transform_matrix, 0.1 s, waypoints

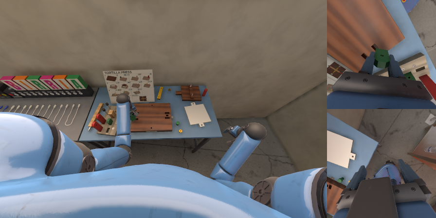R 380 -379 201, 21 -12 -97, -64 -77 -5, 94. L 466 323 113, 0 0 -100, -77 64 0, 39. Base. Camera 96 15 870, 53 8 -84, 16 -99 0
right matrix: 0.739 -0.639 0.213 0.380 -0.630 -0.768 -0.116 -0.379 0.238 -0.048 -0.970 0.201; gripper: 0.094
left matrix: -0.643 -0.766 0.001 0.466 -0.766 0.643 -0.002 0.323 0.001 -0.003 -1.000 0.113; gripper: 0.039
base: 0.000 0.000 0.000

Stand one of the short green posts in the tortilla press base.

right matrix: 0.747 -0.634 0.203 0.381 -0.626 -0.772 -0.111 -0.381 0.227 -0.044 -0.973 0.199
left matrix: -0.643 -0.766 -0.001 0.468 -0.766 0.643 0.000 0.321 0.000 0.001 -1.000 0.113; gripper: 0.000
base: 0.000 -0.001 -0.001
